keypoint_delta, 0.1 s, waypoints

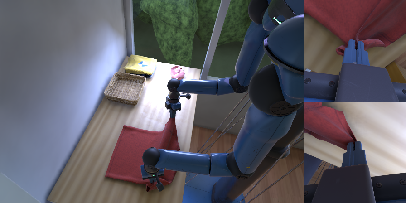R 151 971 747, 6 99 -12, -39 14 91, 2. L 29 961 362, 4 100 1, 98 -4 20, 4. Base. Camera 1036, 2 75 66, 100 -3 0

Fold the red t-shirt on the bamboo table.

R511511500494501507499500500 L491515509518497496509500500 B500500500
